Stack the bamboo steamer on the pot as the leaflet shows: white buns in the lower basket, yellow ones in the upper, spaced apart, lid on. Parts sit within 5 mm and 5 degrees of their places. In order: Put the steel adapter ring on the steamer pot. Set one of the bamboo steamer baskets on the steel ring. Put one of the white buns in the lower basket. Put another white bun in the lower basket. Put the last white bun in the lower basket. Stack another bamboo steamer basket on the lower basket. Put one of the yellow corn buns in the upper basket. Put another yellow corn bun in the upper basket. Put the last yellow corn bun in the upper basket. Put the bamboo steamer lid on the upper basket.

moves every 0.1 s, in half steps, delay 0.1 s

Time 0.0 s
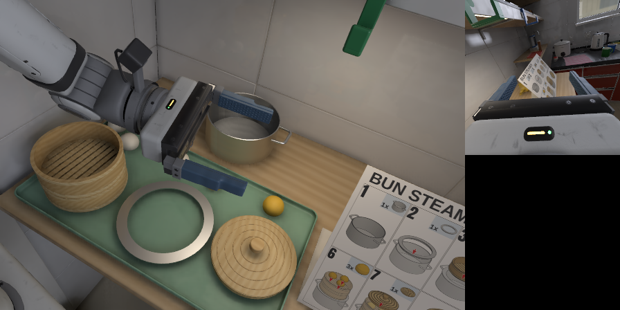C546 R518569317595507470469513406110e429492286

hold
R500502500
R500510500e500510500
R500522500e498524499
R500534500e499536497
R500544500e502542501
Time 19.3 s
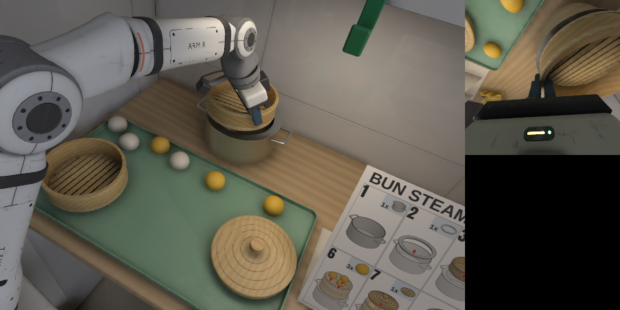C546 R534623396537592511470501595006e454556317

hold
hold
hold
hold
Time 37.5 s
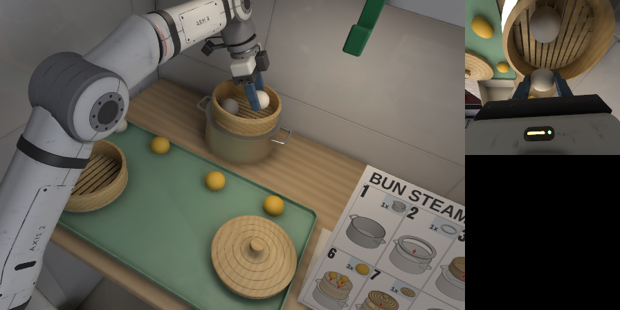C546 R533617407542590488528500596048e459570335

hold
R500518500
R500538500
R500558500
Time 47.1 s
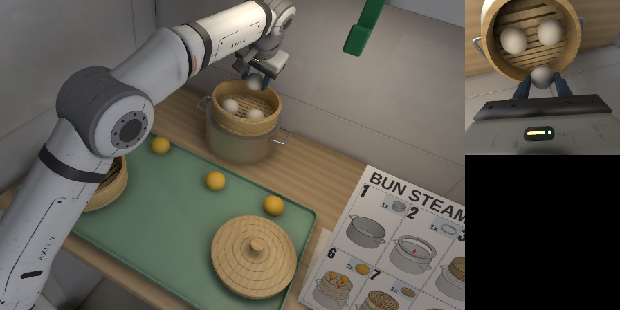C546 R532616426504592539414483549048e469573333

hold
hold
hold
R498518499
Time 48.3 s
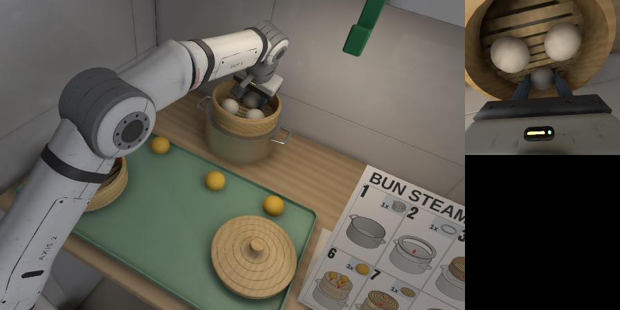C546 R532631426504592539414483549048e469572332

hold
hold
R500500500500500500509
hold
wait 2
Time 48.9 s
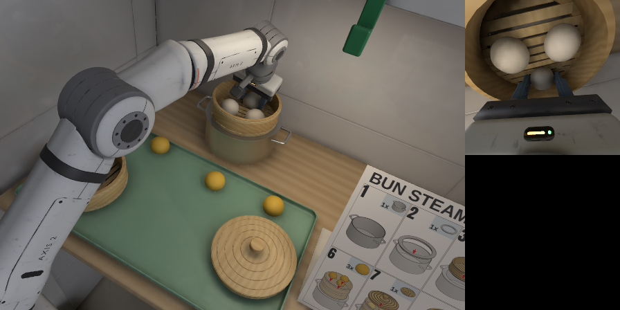C546 R532630426504592539414483549056e469572332

hold
hold
R503480499
R504456498
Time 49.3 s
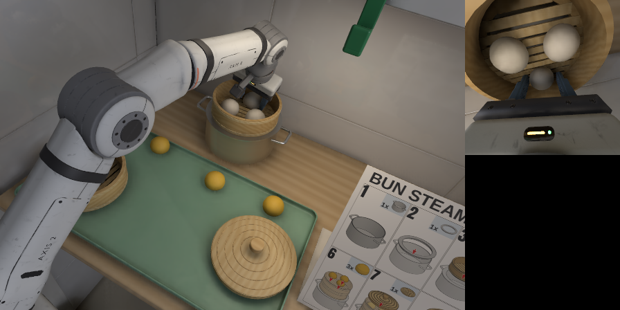C546 R532630426504592539414483549057e469572332

R499430497
R491422492
R470430477500496500500
R444448457499490497473
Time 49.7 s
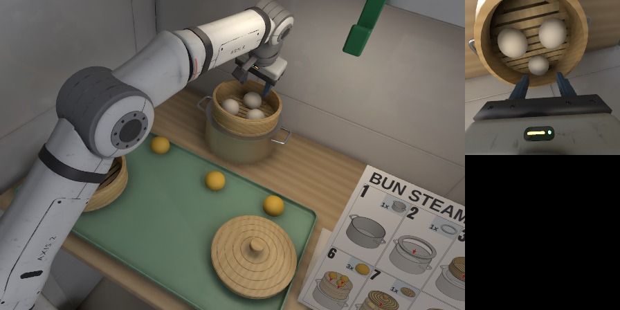C546 R528615422504592539414483548057e467570330

R421470441499484497500
R408488432501480496500
R406506429501476496500
R404512427499472494500
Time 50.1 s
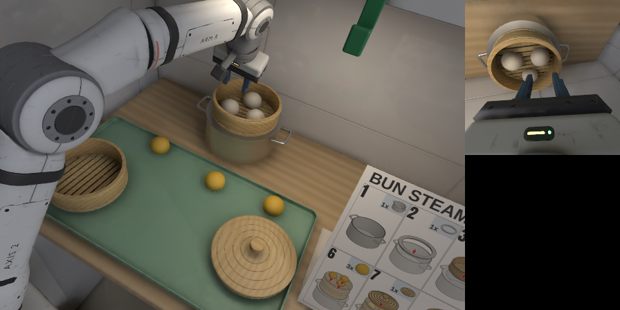C546 R513612411502592540408486536031e453555315

R408518430499470494500
R408522430500468493500
R408526430500468493500
R409528431497468493500
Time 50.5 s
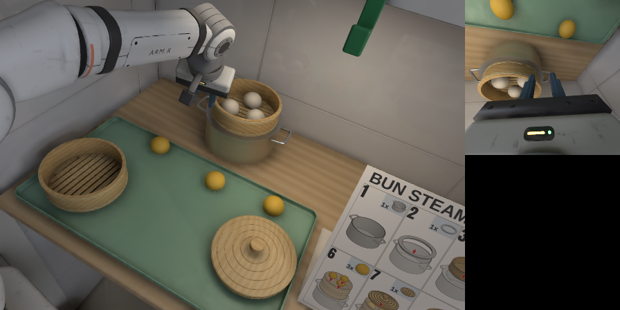C546 R494617396498591541402491516030e439547299

R410532434497468493500
R411536432499468494500
R411540432499470494500
R413544433499472494500
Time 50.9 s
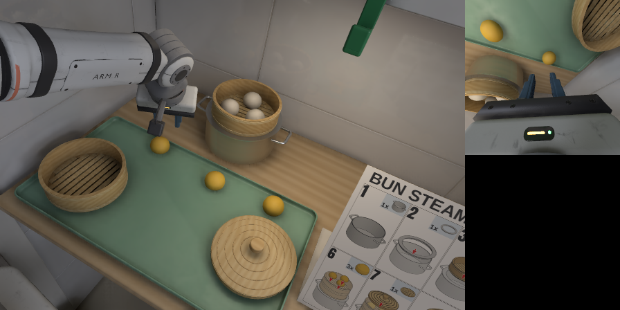C546 R474625381493592539400496492030e429544286

R415546437499474494500
R422548440501476496500
R438542453499482497500
R455534467498488499500
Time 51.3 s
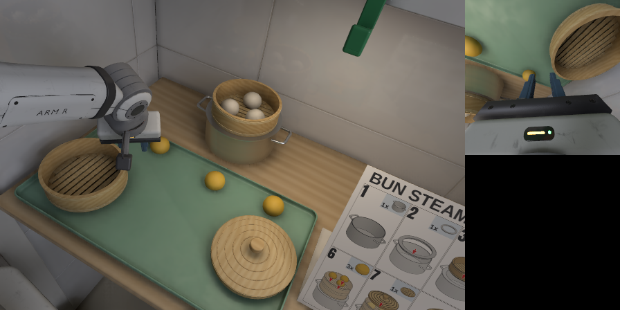C546 R460634370491592538403500477030e421543275

R476518481
R493508493500498500500
hold
hold
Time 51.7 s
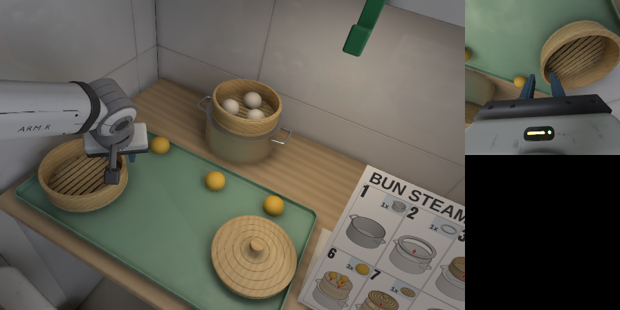C546 R458636368490592538403500476030e420543273

hold
R498514506
R495532514
R495550521
R496558524
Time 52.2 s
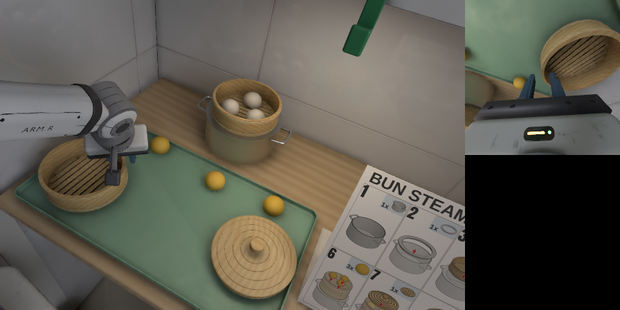C546 R457640370490592538403500475030e422543277

R495552521
R494538515
R497518508
hold
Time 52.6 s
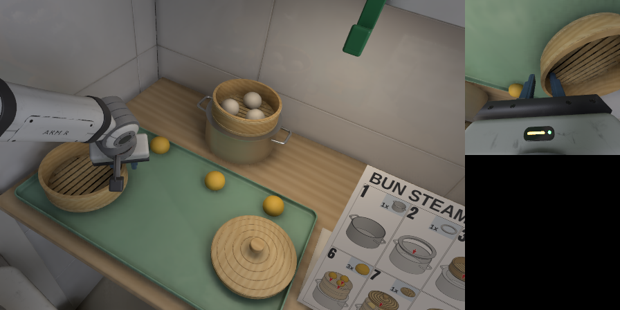C546 R456650374490592538403500476030e426543283

R500500500
hold
hold
R500500500500500500470
hold
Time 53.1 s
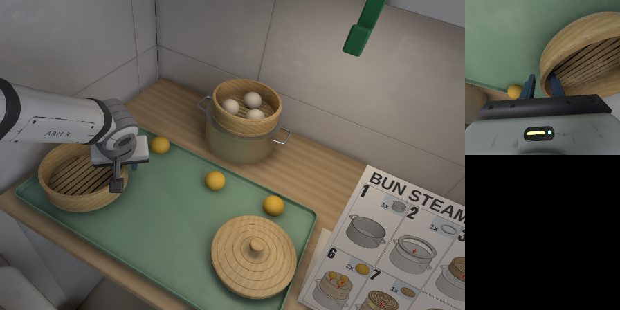C546 R456650374490592538403500476028e426543283

hold
hold
hold
hold
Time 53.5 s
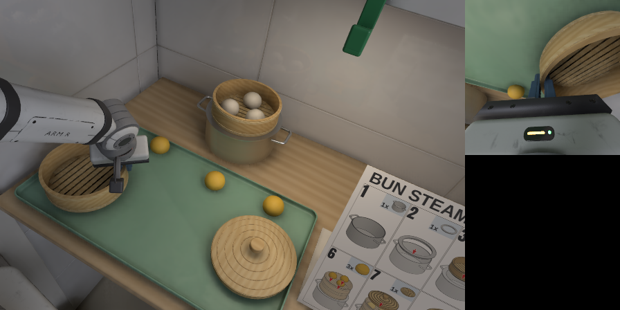C546 R456650374490592538403500476006e426543283

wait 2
R500482500
R502460501
R515434506500502500500
R534418511500508500500
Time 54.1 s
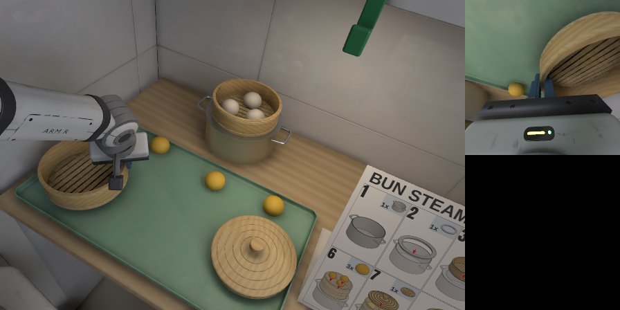C546 R457643374491592538403500476006e424543280

R560414515499520502500
R579418515500532500500
R588430516500538500500
R585438514500540500500
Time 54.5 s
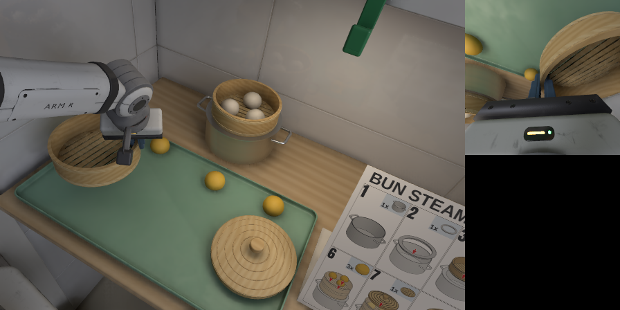C546 R472627377498592539400500495006e425543280

R580448511500542500500
R578454510500542500500
R572460508500542500500
R568462510500542500500
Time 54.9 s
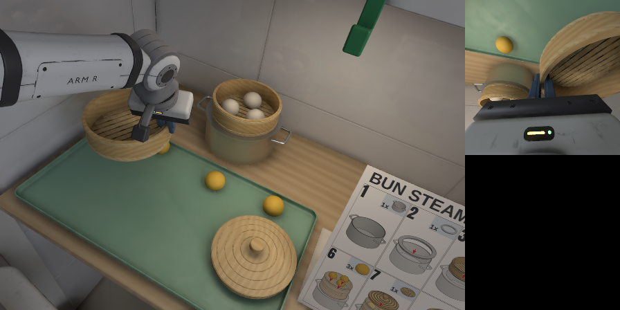C546 R487617379509592537403500524006e428544284

R564466510500542500500
R564468510501542498500
R561472510503542499500
R560474512502542501500
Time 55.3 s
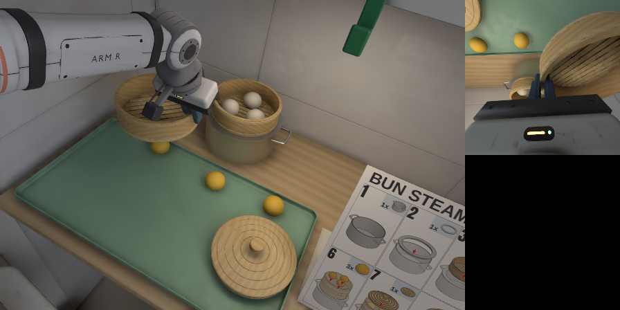C546 R500611382520592533414500551006e432544289

R558476515500542500500
R558478518500540500500
R557480519500540500500
R561484520500542500500
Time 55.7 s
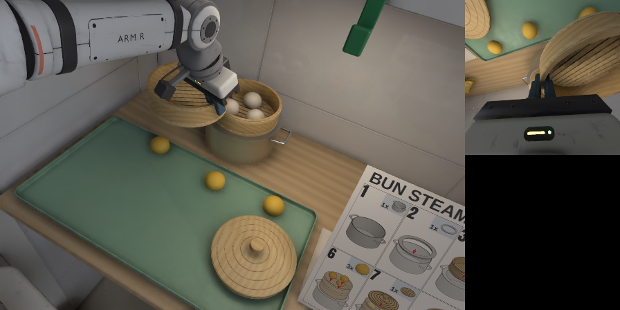C546 R511607384528592527430500571006e438546297

R564490527501542498500
R566496531501540498500
R571506534502538501500
R570516536502536501500
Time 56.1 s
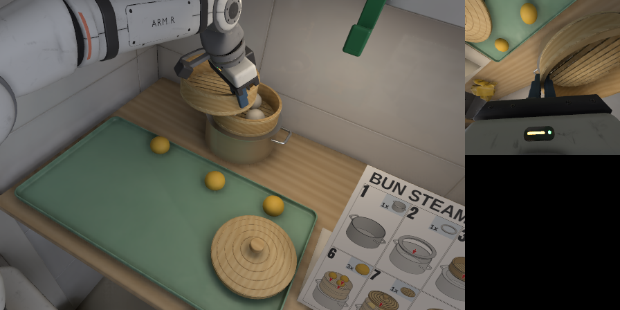C546 R526606391535592516456500590006e447551308

R556522531501528498500
R540522523501518498500
R519512511501508498500
R508504503
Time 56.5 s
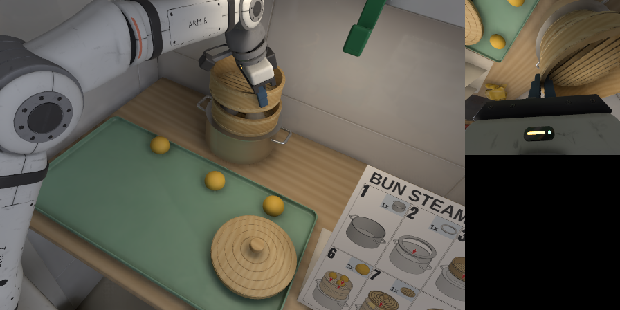C546 R534610396537592511470500595006e454556317

hold
hold
R500500500502500501500
hold
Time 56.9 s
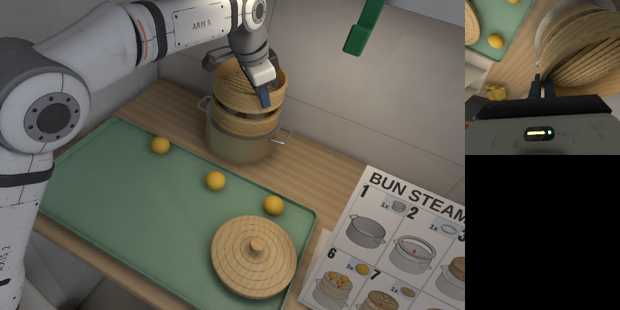C546 R535610396537592511470500595006e454556317

hold
R501508498
R501518498502500501500
R501522498
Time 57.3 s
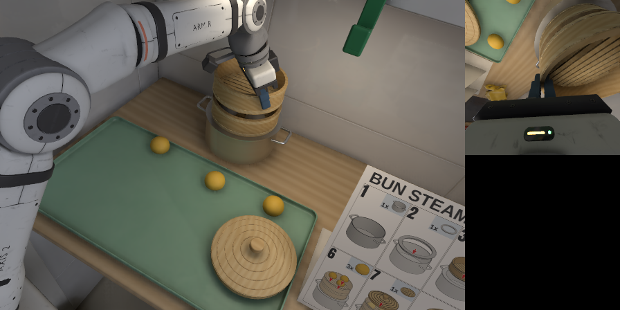C546 R535613396537592512470500595006e454556317

R500520500
R500516500
R500514500
hold
